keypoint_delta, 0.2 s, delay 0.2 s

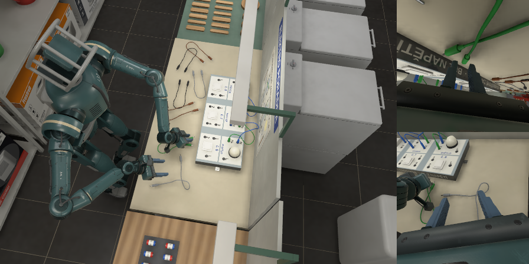R -126 1411 546, 76 61 23, 29 0 -96, 60. L -4 1541 777, 60 71 36, -52 1 85, 23. Base. Camera 1572, 3 88 47, 100 -3 0

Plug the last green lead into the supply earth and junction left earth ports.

R500500500500500501500500501 L500502502500500500500500499 B500500500
